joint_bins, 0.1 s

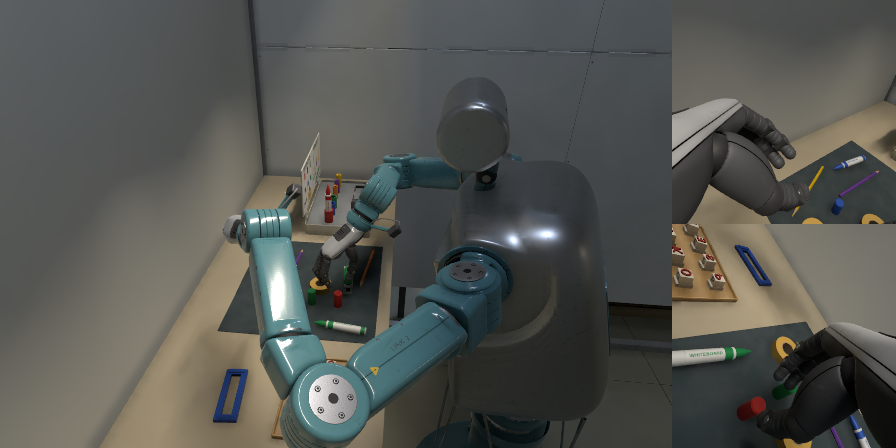R joints 89 27 -77 130 52 -82 54, 432 5 81, 0 0 -100, 71 70 0, 36, tips 15 22 124, 21 72 126, 4 72 125. L joints 97 70 -57 123 91 -57 70, 521 177 269, -1 -71 -71, -100 1 0, 29, tips 15 -25 124, 21 -69 126, 4 -69 125. Torso joints 158. Base. Camera 76 876 776, 33 -80 -50, -93 -38 -1

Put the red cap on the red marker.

127 128 127 128 126 129 128 95 128 128 128 128 128 128 128 128 128 128 128 128 128 128 128 128 76 128 128 128 128 128 128 128 128 128 128 128 128 128
